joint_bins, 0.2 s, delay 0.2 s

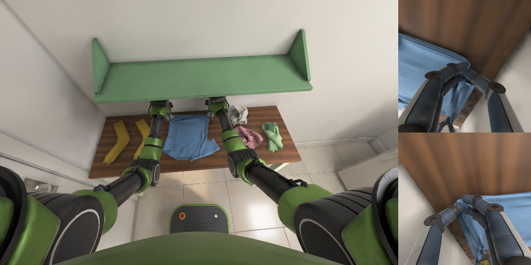R joints -13 31 65 -7 -57 -157, 707 -64 836, -1 14 -99, -100 9 2, 0, tips 0 -5 146, 12 4 147, -12 3 147. L joints -3 24 76 -6 -61 -159, 686 181 835, 1 -14 -99, 97 25 -3, 0, tips 0 5 145, 12 -4 146, -12 -6 147. Torso joints 621. Base. Camera 104 1 1612, 52 0 -85, 0 -100 0

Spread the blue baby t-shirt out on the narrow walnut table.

127 130 124 127 130 130 0 128 128 128 128 128 128 128 128 128 130 128 127 129 129 126 0 128 128 128 128 128 128 128 128 128 128 128 128 128
